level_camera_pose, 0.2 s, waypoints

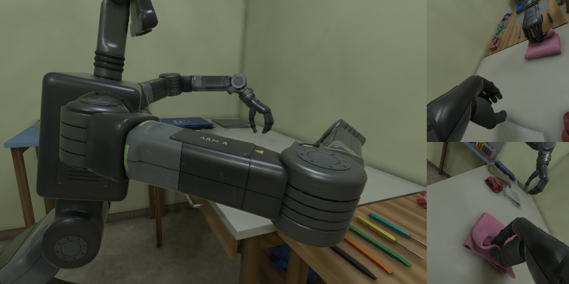R 243 305 643, -3 99 13, -26 -14 95, 2, tips 17 34 124, 22 51 126, 9 50 127, -12 47 122, -27 49 109. L 203 212 992, 7 100 -6, -82 9 57, 25, tips 15 -27 124, 21 -67 125, 4 -67 125, -12 -67 122, -28 -69 109. Base. Camera 1139, 1 26 96, 100 -4 0
R561576411497599513474486595002t500500500i500500500m500500500r500500500l500500500 L551553498507600494418509557025t500500500i500500500m500500500r500500500l500500500 B500500500

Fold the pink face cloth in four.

R561576410496599513474486595000t500519492i498494497m496497496r499509502l499508500 L551553498507600495417509556026i499500500
